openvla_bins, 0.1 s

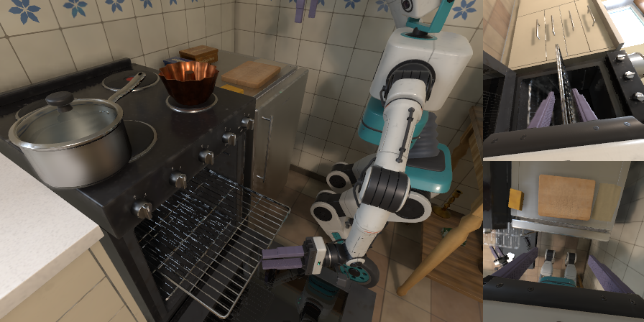R 235 -529 890, -3 78 63, 53 -52 67, 128. L 74 295 727, -100 7 -1, -5 -80 -59, 46. Camera 1246, 3 -78 -63

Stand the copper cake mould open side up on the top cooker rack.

128 128 128 128 128 128 255 134 122 121 124 127 120 91
